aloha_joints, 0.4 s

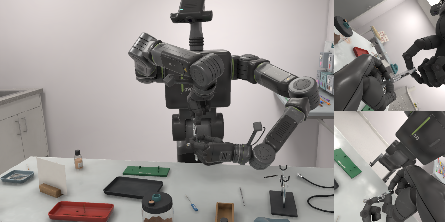R joints 111 -3 -125 49 154 -114 -145, 441 -30 223, -9 1 -100, -99 -15 8, 2, tips 17 34 106, 18 58 108, 7 44 74, -10 40 66, -21 39 60. L joints 79 27 -115 75 -146 -58 -38, 437 -39 176, -65 -73 21, -75 67 2, 0, tips 18 -36 106, 19 -55 108, 7 -45 62, -11 -43 55, -23 -42 51. Torso joints 370. Base. Camera 1377 -72 502, -97 -5 -24, -4 100 -4
[1.372, 0.477, -2.002, 1.312, -2.546, -1.007, -0.667, 0.00, 0.018, -0.036, 0.106, 0.019, -0.055, 0.108, 0.007, -0.045, 0.062, -0.011, -0.043, 0.055, -0.023, -0.042, 0.051, 1.932, -0.056, -2.189, 0.848, 2.690, -1.982, -2.529, 0.02, 0.017, 0.034, 0.106, 0.018, 0.058, 0.108, 0.007, 0.044, 0.074, -0.010, 0.040, 0.066, -0.021, 0.039, 0.060, 0.370, 0.000, 0.000, 0.000]

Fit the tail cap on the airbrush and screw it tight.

[1.372, 0.476, -2.001, 1.312, -2.546, -1.006, -0.667, 0.00, 0.020, -0.055, 0.095, 0.024, -0.034, 0.090, 0.007, -0.045, 0.062, -0.011, -0.043, 0.055, -0.022, -0.042, 0.050, 1.874, 0.067, -2.018, 0.909, 2.660, -1.883, -2.198, 0.00, 0.018, 0.041, 0.102, 0.019, 0.050, 0.103, 0.007, 0.044, 0.072, -0.010, 0.040, 0.063, -0.021, 0.039, 0.058, 0.370, 0.000, 0.000, 0.000]
